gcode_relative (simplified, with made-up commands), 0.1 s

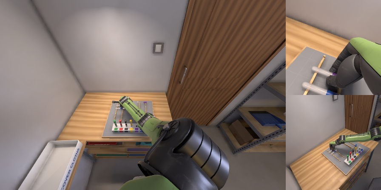R 650 -400 40, 28 16 -95, 63 -78 6, 2, tips 15 33 125, 16 58 127, 6 44 74, -10 41 66. Base. Head -51 44. Camera 102 -64 758, 45 -56 -69, -78 -63 0

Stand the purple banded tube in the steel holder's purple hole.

G91 G1 X-0.1 Y0.0 Z4.1 A0.0 B0.0 C0.0 S0.0
M100 (middle) 0.0 0.0 -1.0
M100 (ring) 0.0 -0.1 -2.0
